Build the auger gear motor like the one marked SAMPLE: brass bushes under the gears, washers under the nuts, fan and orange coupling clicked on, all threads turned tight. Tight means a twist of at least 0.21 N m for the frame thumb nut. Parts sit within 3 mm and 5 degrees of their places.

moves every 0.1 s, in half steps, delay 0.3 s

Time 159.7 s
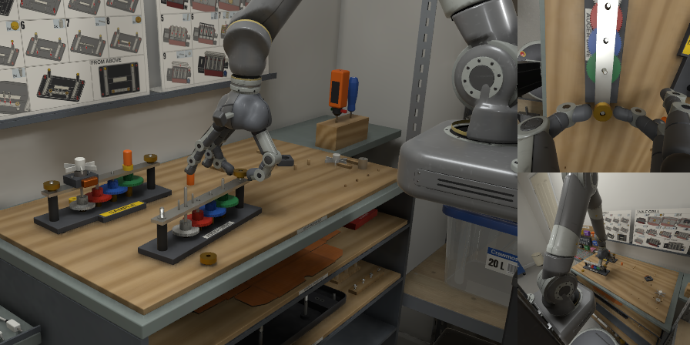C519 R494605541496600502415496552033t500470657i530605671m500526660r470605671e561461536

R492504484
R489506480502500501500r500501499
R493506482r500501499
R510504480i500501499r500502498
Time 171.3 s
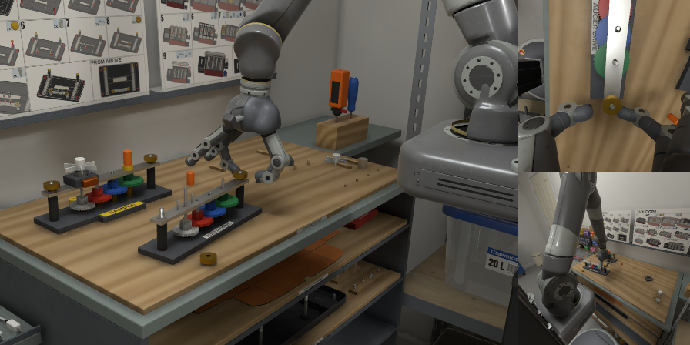C519 R499606543496600503415495552036t500471657i530625657m500530661r470622659e563459535

R486498466m500501500
R477500467t500503500
R469500476t500504499
R473500482t500506499
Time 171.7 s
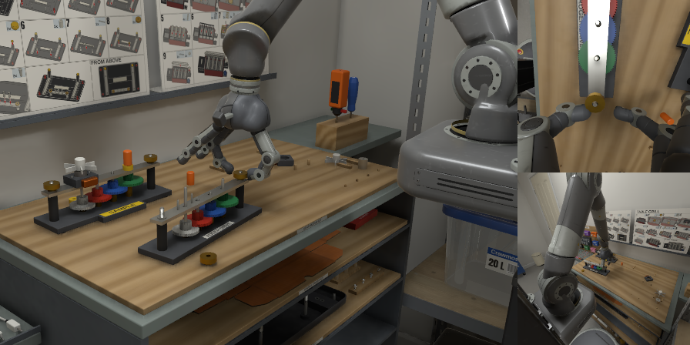C519 R493606546496600502415496552034t500468658i530625657m500526660r470622659e560462538

R508500475
R541498470t500508498
R540498488t500503499
R517498516t500499500
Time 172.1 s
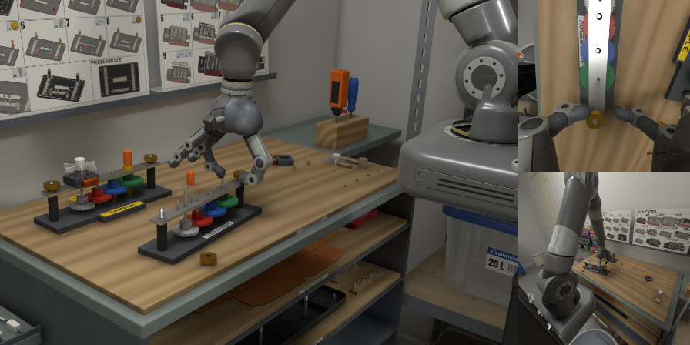C519 R489606539496600503415495552037t500466659i530625657m500527660r470622659e557463536

R510502532
R518502534
R529500525
R525500517m500496499
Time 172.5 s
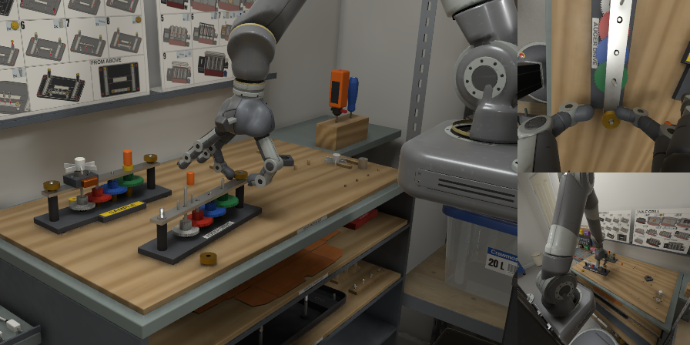C519 R495606537495600503415494552033t500472658i530625657m500529661r470623659e561460533

R489502526m500495499
R454500533m500494499
R460500512m500498500
R485500483m500501500
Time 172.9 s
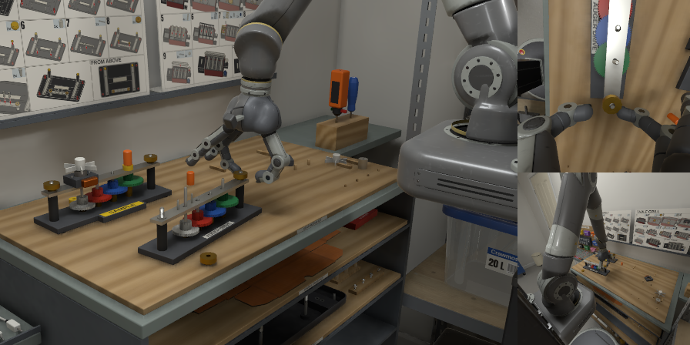C519 R499606543496600503415495552035t500471658i530625657m500529661r470623659e562460536

R486500466
R477502467t500504499
R471500477
R475498483t500506498
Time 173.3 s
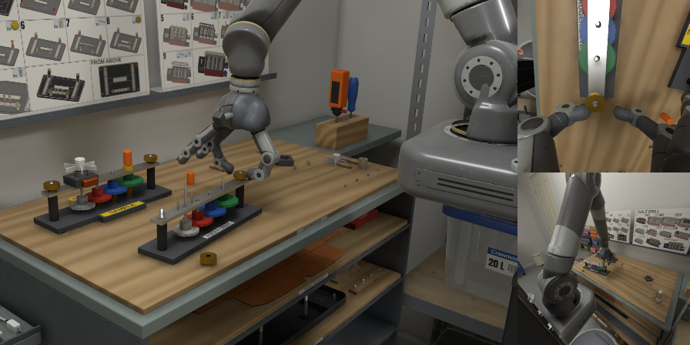C519 R493606546496600502415496552034t500468659i530625657m500526660r470623659e560462537

R508498475t500507498
R541498470e524482484
R540500488t500503499e521486496
R516500518t500499500e510498508
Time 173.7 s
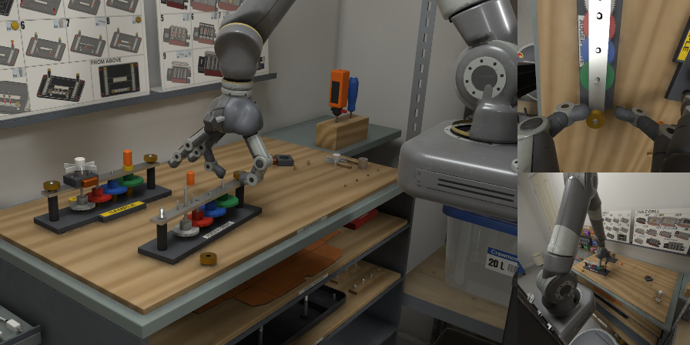C519 R489606539496600503415495552037t500467659i530625657m500527660r470623659e557463535

R508502532
R519502532
R529500523m500497499
R525500517m500495498
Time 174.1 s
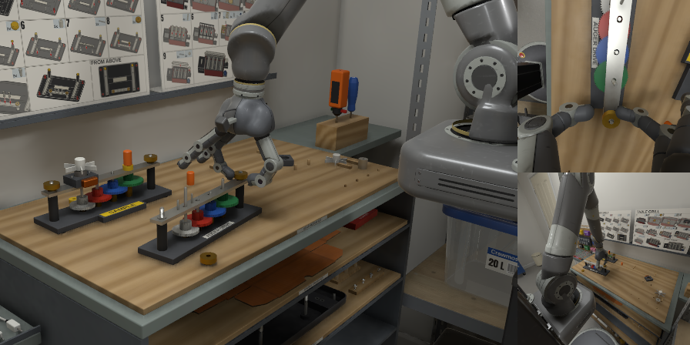C519 R495606537495600503415494552033t500473657i530625657m500529661r470623659e560460534

R487500525m500494498
R454500533m500494498
R460500512m500498500
R485500483m500501500
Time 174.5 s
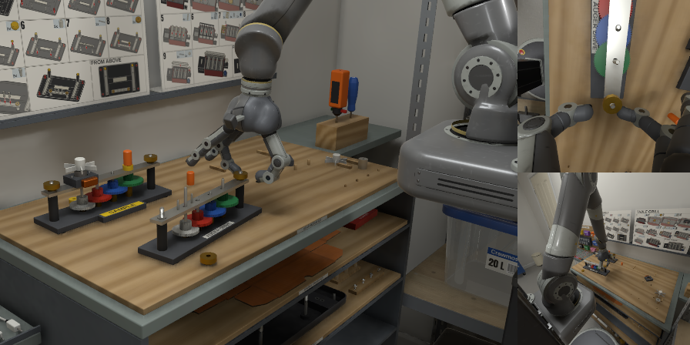C519 R499606544496600503415495552034t500471657i530625657m500529660r470623659e563460536

R485498468m500502501
R478500465
R468502473t500504499
R470500483t500506499
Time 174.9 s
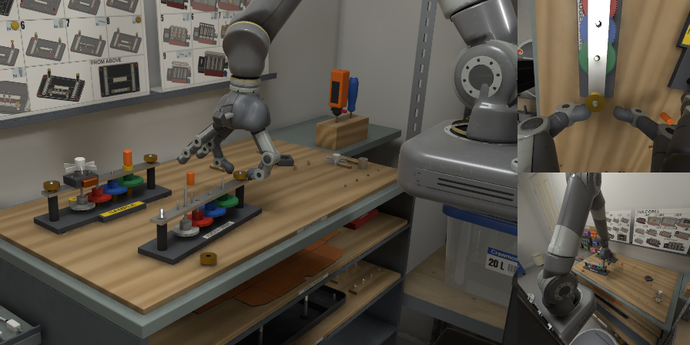C519 R493606545496600502415495552034t500468658i530625657m500526660r470623659e560462537

R502498501t500507498
R532498511t500509498
R530500511t500508497
hold
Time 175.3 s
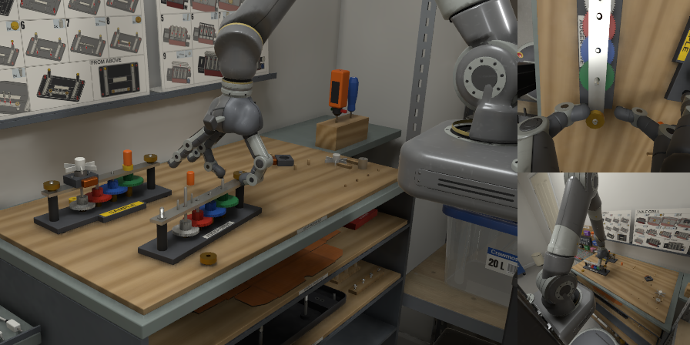C519 R489606539496600503415495552037t500466660i530625657m500527660r470623659e558462535

R502500501
hold
R499498502500494500500t500500499m500501500
R499500502500462500500t500499500
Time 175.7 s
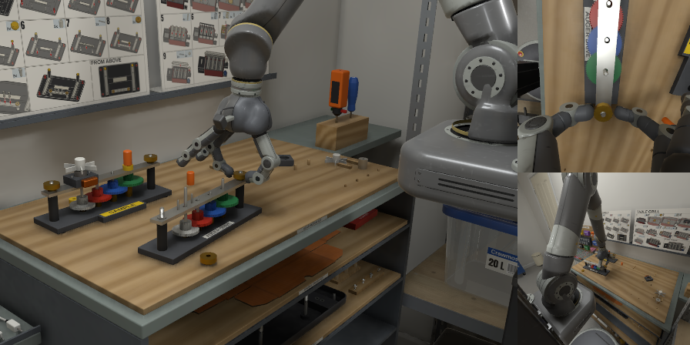C519 R494606541496600503415495552030t500473657i530625657m500527660r470623659e560461535

R500500500500426500500t500498500
R502500501500412500500e515510541
R502500501500416500500t500498500
R500500500500448500500t500498500
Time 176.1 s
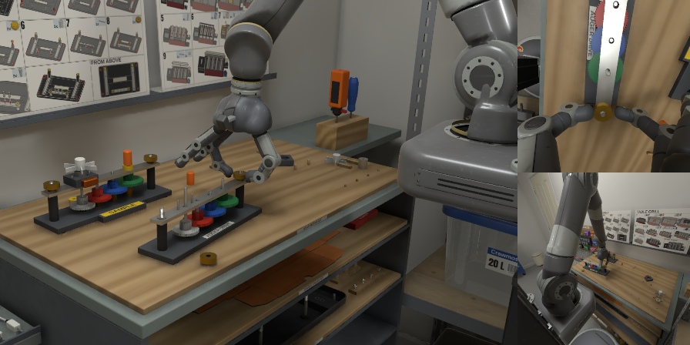C519 R494606541495600502409495541031t500473657i530625657m500527660r470623659e561461536

hold
Rt500499501
hold
Rt500504501m500496500r500502498
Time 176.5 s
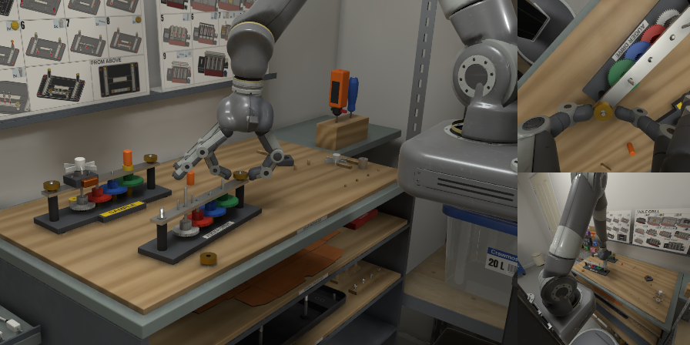C519 R494606541495600500401495486033t500471657i530625657m500528660r470623659e563463543

Rt500505500m500495500
Rt500505500m500495500
Rt500499500m500495500
Rm500499500
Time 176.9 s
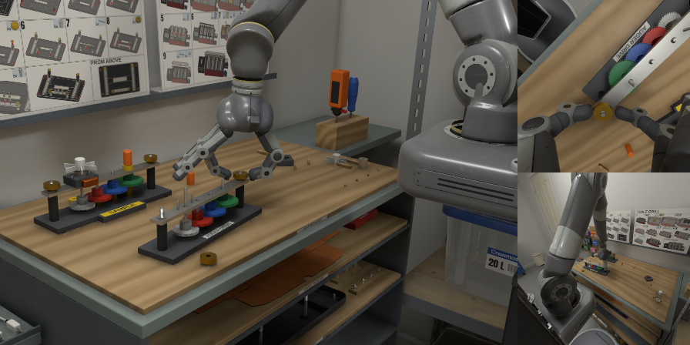C519 R494606541495600500401495485033t500471658i530625657m500527660r470623659e563463543

Rt500506496i500497503m500488494r500501499
Rt500515492i500494505m500477487r500497502
Rt500520489i500493506m500470481r500494505
Ri500492506m500472482r500493506
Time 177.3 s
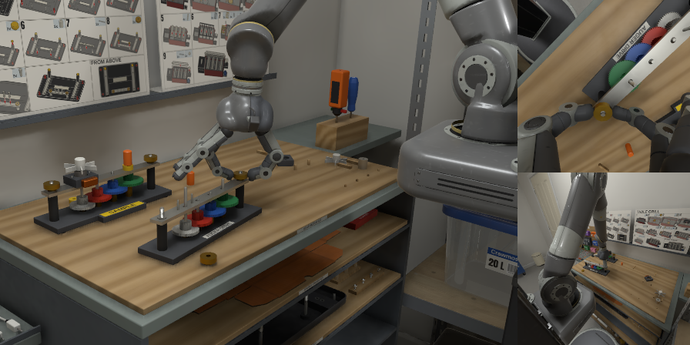C519 R494606541495600500401495485026t500473658i530624657m500522660r470622660e563463543

Rt500520490i500492506m500470482r500494504
Ri500492506r500495503
Ri500492505r500495503
Ri500492505r500493504
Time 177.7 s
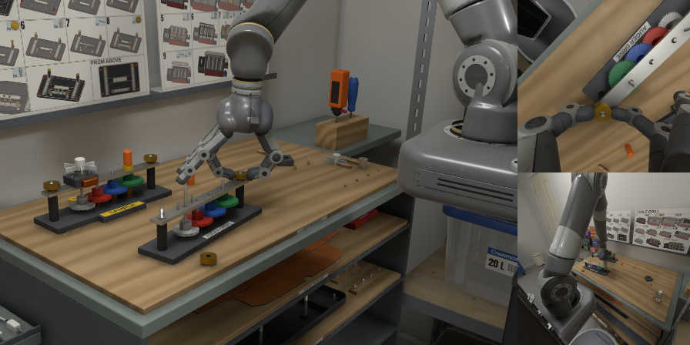C519 R494606541495600500401495485022t500475657i530616664m500520659r470613667e563463544

Ri500492505m500470481r500492504
Ri500492505r500493504
Ri500492504r500494503
Ri500494503r500494503
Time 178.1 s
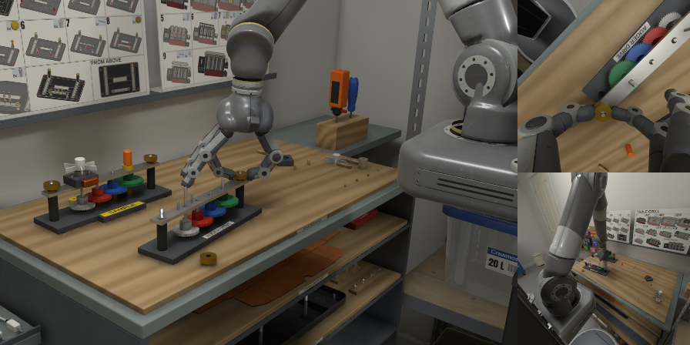C519 R494606541495600500401495485022t500475657i530606670m500520659r470606671e563463544

hold
Ri500496502r500496501
R500498500500504500500
R499498502500524500500
R497496501498546499500
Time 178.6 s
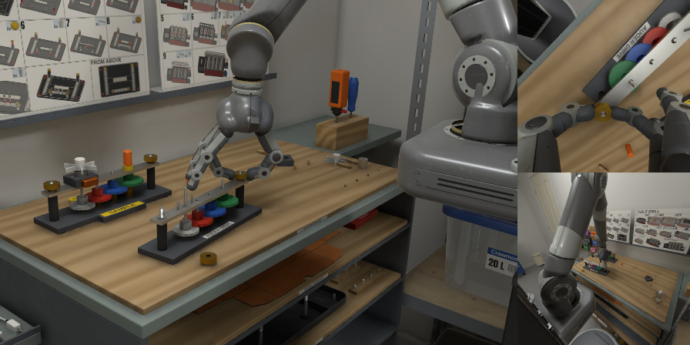C519 R494606541495600500401495485022t500475657i530597675m500520659r470597676e563463544

R497496501498556499500
R497498501500554500500
R497496501502532501500
hold
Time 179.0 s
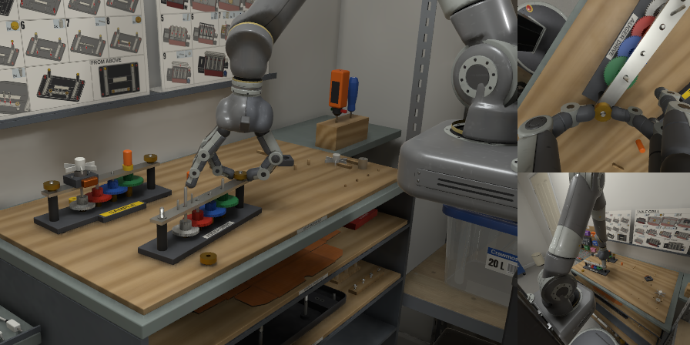C519 R494606541495600500401495514022t500475657i530595677m500520659r470594676e562462541

R497498501500502500500
hold
R497496501500506500500
R497496501500526500500
R497496501500546500500
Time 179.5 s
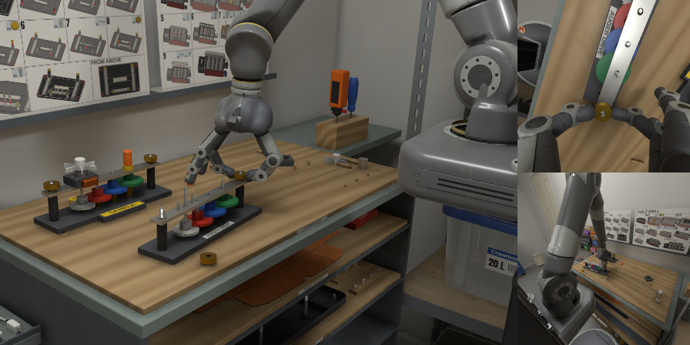C519 R494606541495600501404495527022t500475657i530595677m500520659r470594676e561462538

R497496503500556500500
R497496503500554500500
R497496503500534500500
hold
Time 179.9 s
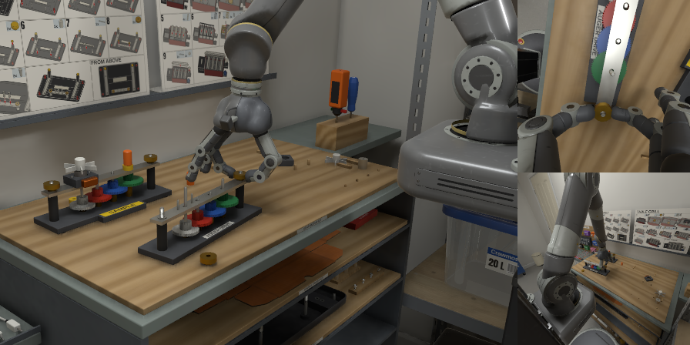C519 R494606541496600502413495549022t500475657i530595677m500520659r470594676e560461535

hold
R498496504501526503500
R498498504502550501500
R498498504500558500500
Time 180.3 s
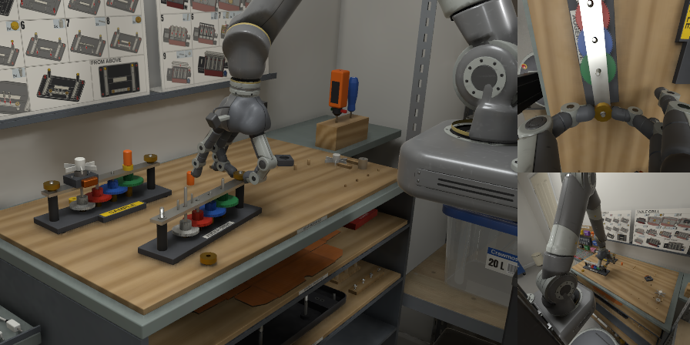C519 R494606541497600503424496565022t500475657i530595677m500520659r470594676e559461534

R498498504500554500500e496500490
R504498506500534500500
hold
R505498504500504500500
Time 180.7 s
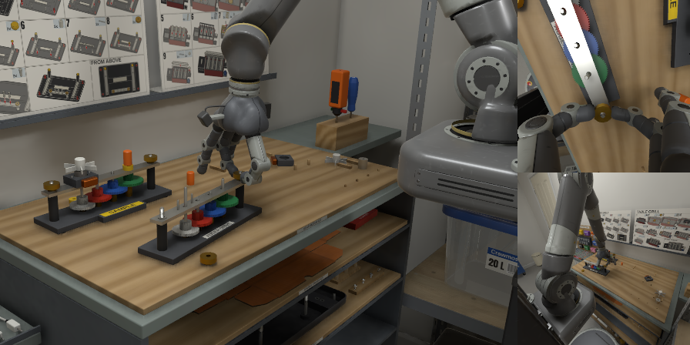C519 R493606541497600504446495584021t500475657i530595677m500520659r470594676e558461531

hold
hold
R507498505500518500500
R507498505500534500500
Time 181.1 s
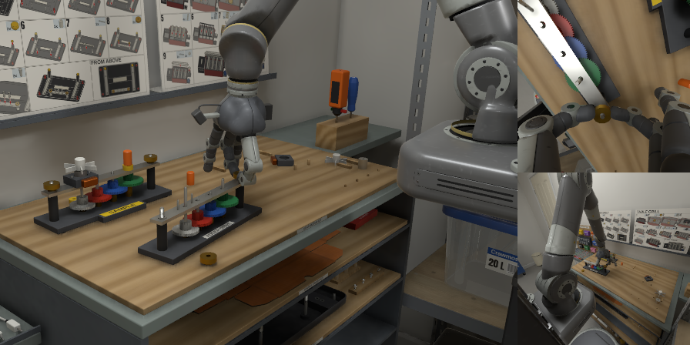C519 R493606541498600505459495591021t500475657i530595677m500520659r470594676e557461530

R506498502500540500500
R504500502500538500500
R503500503500524500500
R501498503500510500500
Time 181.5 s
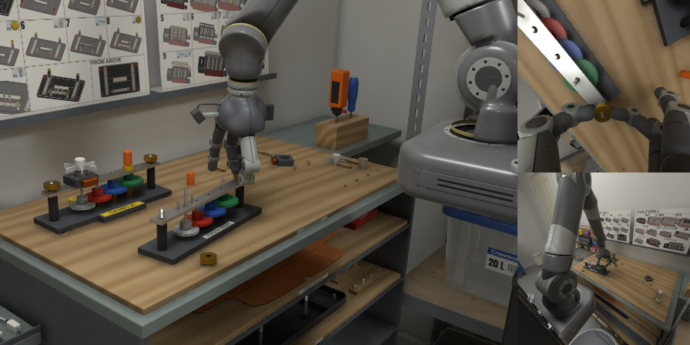C519 R494606542499600505474495596021t500475657i530595677m500519659r470594676e557460528

hold
hold
Rt500510495m500484492
Rt500499500m500499500
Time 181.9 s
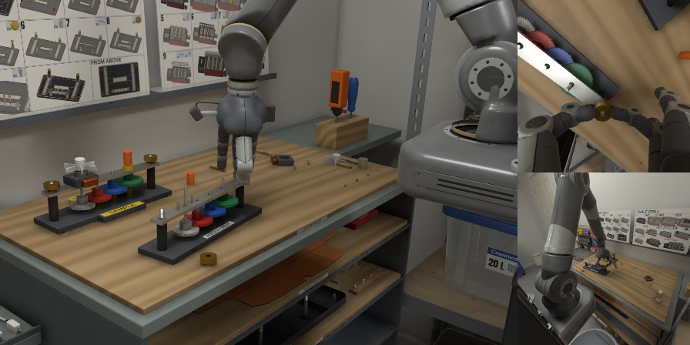C519 R494606542500600505487495599021t500475657i530595677m500519659r470594676e556460527

Rt500499500m500501500
Rt500498500m500502500
Rt500497500m500503500
Rt500495500i500509496m500507500r500509496
Rt500495500i500517491r500516492
Rt500497500i500517490r500521488
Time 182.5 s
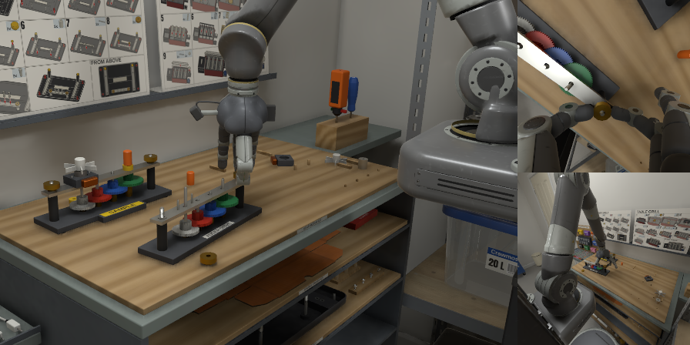C519 R494606542500600505488495599026t500472658i530595677m500521660r470594676e556460527

Rt500501500i500514491r500519488
Ri500512491r500514490
R501500498500476500500i500511491r500508493
R501502498498434499500i500506495r500504496
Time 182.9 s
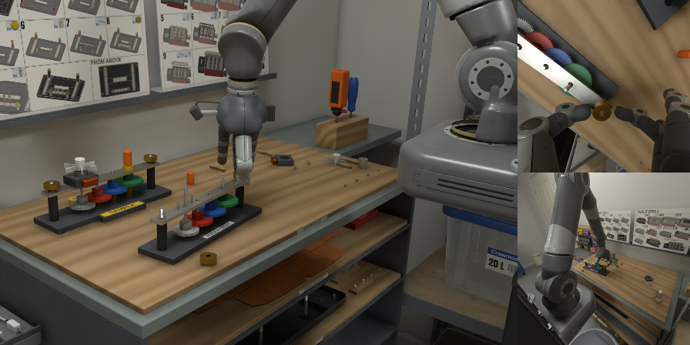C519 R494606542500600505489495599037t500468658i530609669m500528660r470609669e556460527

R501500498497406501500i500505496r500503497
R500500500499396502500i500505496
R500500500500396500500i500503497
R499500497500398500500r500505496e514508543
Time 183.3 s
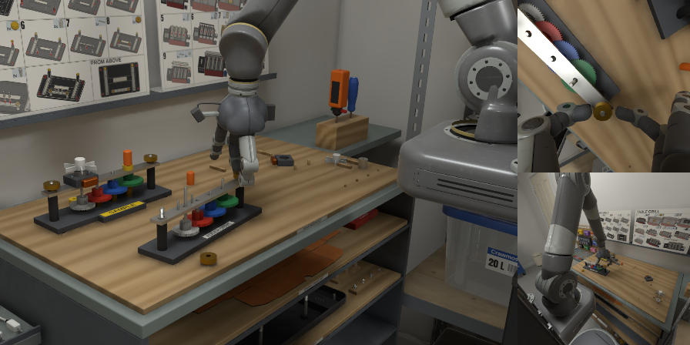C519 R494606542499600505466495594035t500470658i530620661m500528660r470621661e557460529

R498500499500398500500
R502500501500398500500r500503497
R500500500500422500500r500500499
R500500500500464500500
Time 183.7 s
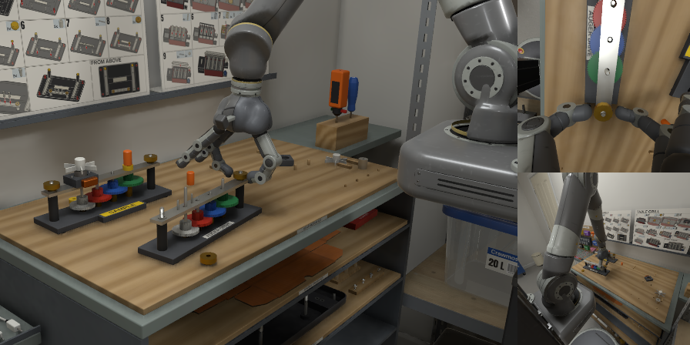C519 R494606541495600502405495531035t500470658i530624657m500528660r470624658e562462539

hold
Rr500501500
hold
Rt500505500m500495500
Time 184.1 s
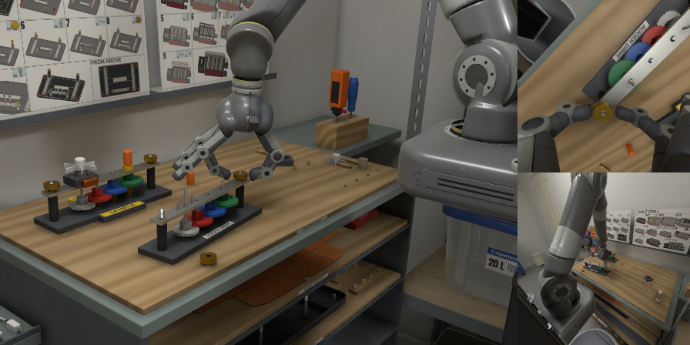C519 R494606541495600499401495486035t500470658i530625657m500528660r470624657e563463543

R498498499500498500500
Rm500495500
R498500499t500498500m500495500
Rt500498500m500495500
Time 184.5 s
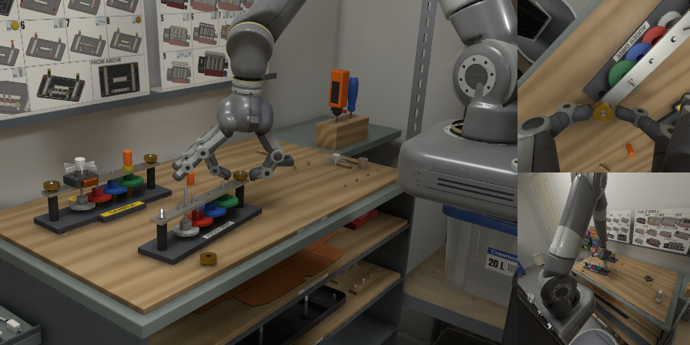C519 R494606541495600499401495486034t500470658i530625657m500527660r470625656e563463543

Rm500495500
Rt500504499i500499501m500495498
Rt500512495i500494505m500484491r500496503
Rt500519490i500493506m500474483r500493506
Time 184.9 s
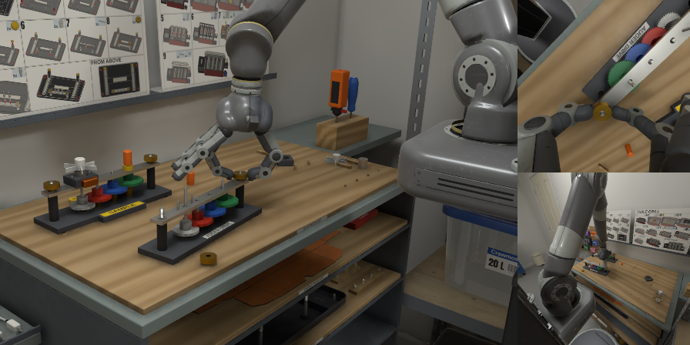C519 R493606541495600499401495485026t500472658i530625657m500521660r470625657e563463543

Rt500520489i500492506m500471481r500493506
Rt500521490i500492506m500470481r500492506
Rt500520490i500492506r500492506
Ri500492505r500492506
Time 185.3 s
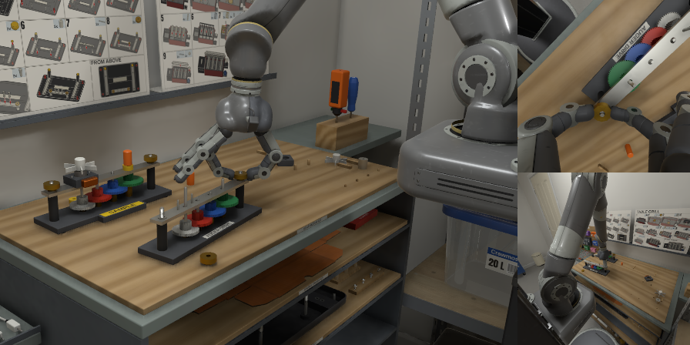C519 R494606541495600499401495485021t500474657i530618662m500519659r470619662e563463544

Ri500492505r500492505
Ri500492505r500492505
Ri500492505
Ri500492505r500494503
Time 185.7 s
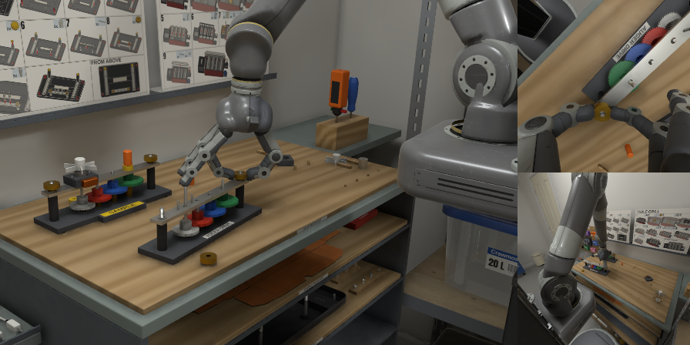C519 R494606541495600499401495485021t500475657i530609669m500519659r470611668e563463544

hold
Ri500496502r500495502
Rr500495502
R500496500500506500500r500495502
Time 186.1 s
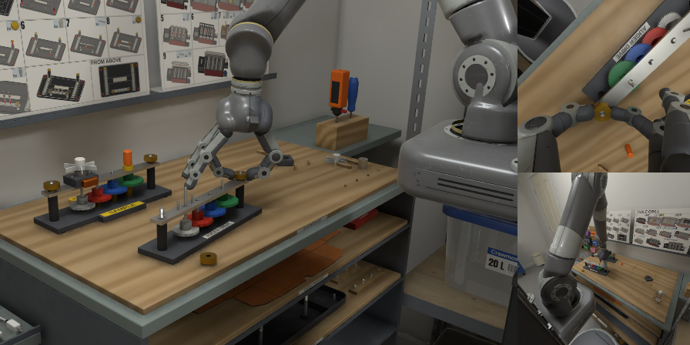C519 R494606541495600499401495485021t500475657i530600674m500519659r470602673e563463544

R500496500500526500500
R500498500500546500500i500498500
R500498500500556500500
R499496502500554500500
R498496499500534500500
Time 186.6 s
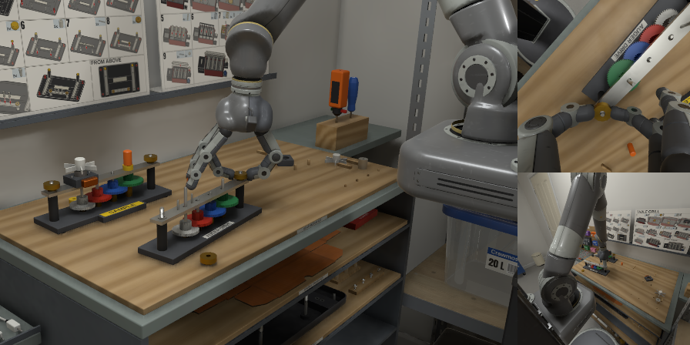C519 R494606541495600500400495498021t500475657i530597676m500519660r470596676e562462541

hold
hold
R500498500500526500500
R499498502500552500500
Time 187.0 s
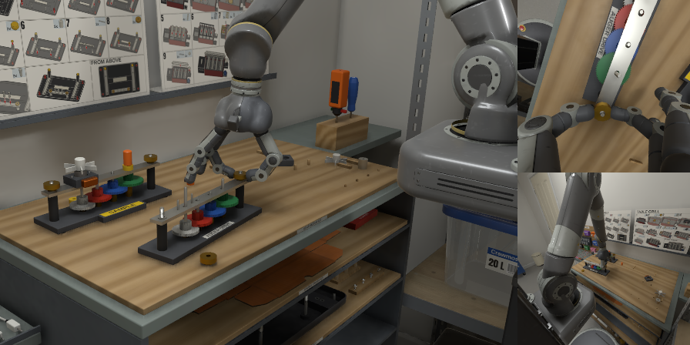C519 R494606541495600501404495527021t500474658i530595676m500519660r470595676e561462538

R499498502500560500500
R500498504500556500500e495498485
R505498509500534500500
hold
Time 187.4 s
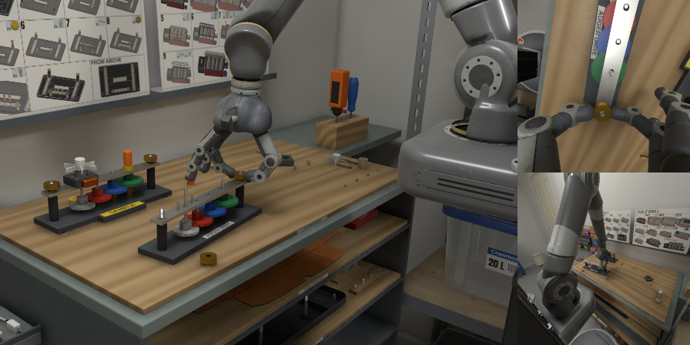C519 R493606541495600502410495544022t500474658i530595676m500520660r470595676e560461536

hold
Rt500514493m500477486
Rt500505498m500491496
Rt500499500m500500501
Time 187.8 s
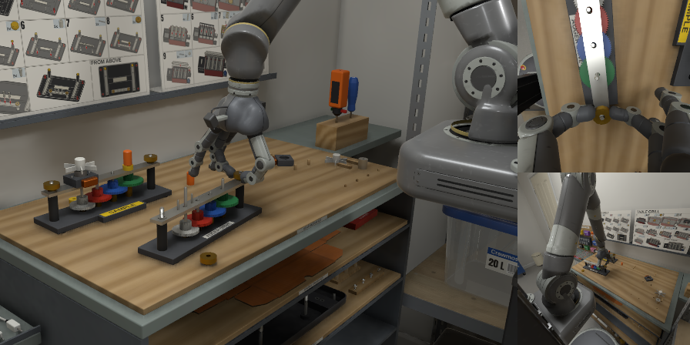C519 R493606540496600503424495565019t500476657i530595676m500518660r470595676e559461534

Rt500498500m500501500
Rt500497499m500502499
Rt500497500m500503499
Rt500492501i500514493m500510499r500514493
Ri500520489m500509500r500520489
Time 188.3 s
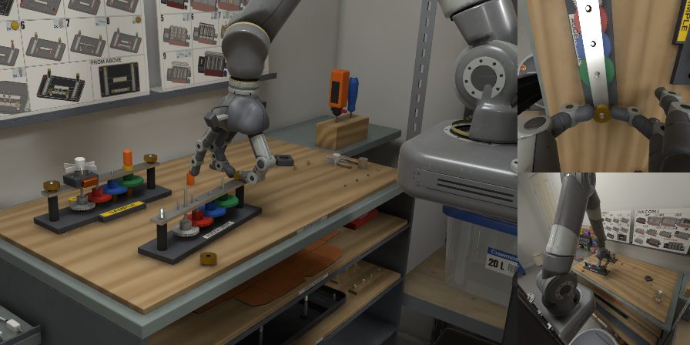C519 R493605541496600503425495566025t500473658i530595676m500521661r470595676e560461534

R501500498t500496500m500505500r500519488
Rt500501500i500515489r500514490
Ri500512491r500511492
R499500502t500502500i500509493r500507494
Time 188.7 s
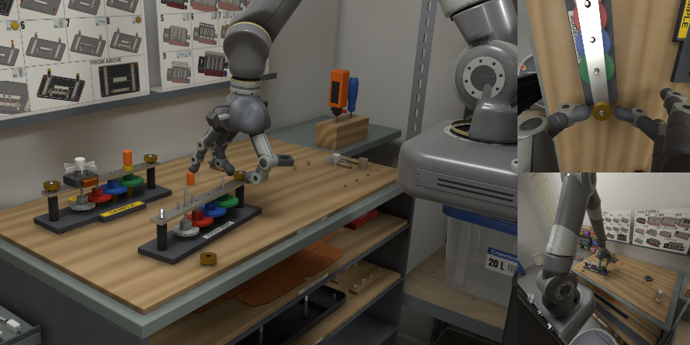C519 R494605542496600503425495566040t500466658i530610668m500529660r470611668e560461534

R499498502r500504497
R502486501t500501500i500501499r500502498
R500474496500498500500i500502498
R497464477500482500500
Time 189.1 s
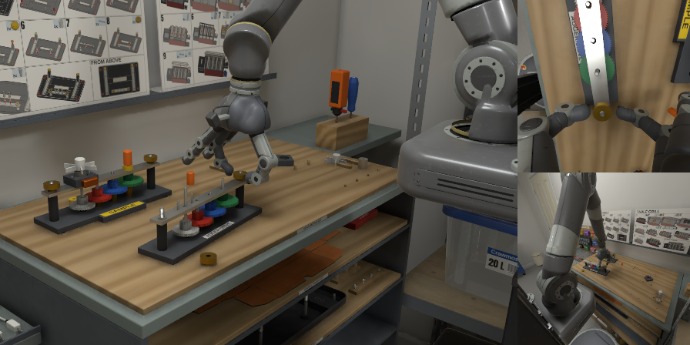C519 R493606541496600503425495566039t500467658i530624658m500530660r470623659e560461534

R492462458500462500500
R489468443500442500500
R488480436501430498500
R487490438500424500500
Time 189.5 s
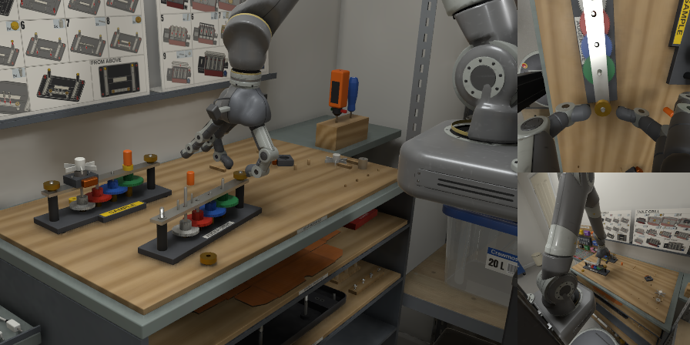C519 R493600539496600503421495561038t500468658i530623659m500530660r470624657e563459532

R487496438498424499500
R488502436498424499500
R486506431500426500500e479514515
R485514422500426500500
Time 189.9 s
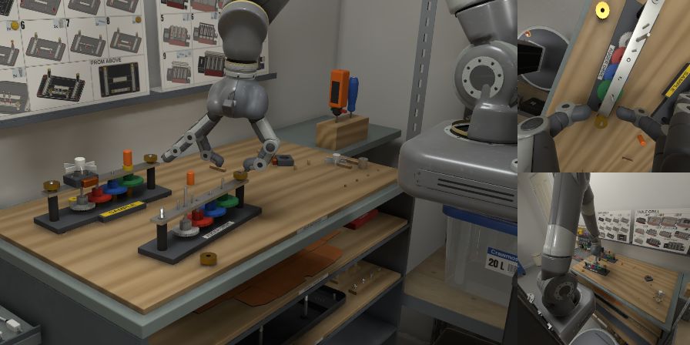C519 R490595524495600501400495507038t500468658i530623659m500530660r470625657e564458531

R484522415500428500500
R479534405499444502500
R480546398497464501500
R483556411498484499500
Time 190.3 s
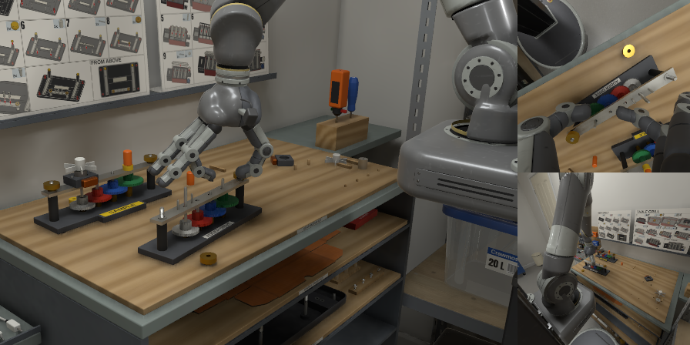C519 R487597508496600498413495451038t500468658i530623659m500530660r470625657e557462533

R487558432500496500500
R492546458
R497530477
R499514493
